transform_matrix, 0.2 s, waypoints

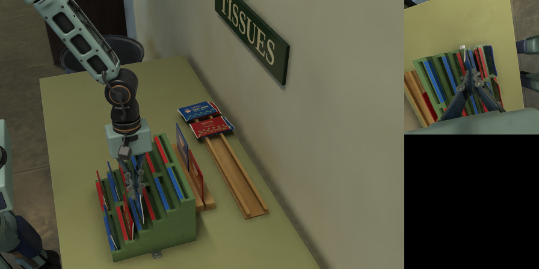R 383 -123 153, -1 -10 -99, -100 1 0, 1. Base. Camera 274 -968 971, 25 75 -61, 95 -32 -1
matrix: -0.006 -1.000 -0.005 0.383 -0.995 0.007 -0.100 -0.123 0.100 0.004 -0.995 0.153; gripper: 0.001
base: 0.000 0.000 0.000

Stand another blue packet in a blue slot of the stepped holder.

matrix: -0.007 -1.000 -0.004 0.384 -0.995 0.007 -0.100 -0.117 0.100 0.003 -0.995 0.148; gripper: 0.000
